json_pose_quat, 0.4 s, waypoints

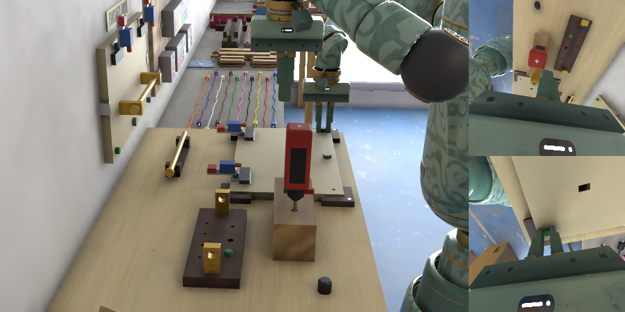R 374 -202 30, 0 1 -100, 100 8 0, 13. L 437 339 280, 0 0 -100, 100 9 0, 0. Base. Camera 368 1368 593, 13 -91 -38, -99 -15 0
{"right": {"position": [0.374, -0.202, 0.030], "rotation": [0.004, -0.677, -0.736, -0.006], "gripper": 0.013}, "left": {"position": [0.437, 0.339, 0.280], "rotation": [0.001, -0.675, -0.738, 0.000], "gripper": 0.000}, "base": [0.000, 0.000, 0.000]}

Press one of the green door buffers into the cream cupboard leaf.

{"right": {"position": [0.373, -0.202, 0.007], "rotation": [0.007, -0.677, -0.736, -0.005], "gripper": 0.010}, "left": {"position": [0.438, 0.338, 0.279]}, "base": [0.000, 0.000, 0.001]}
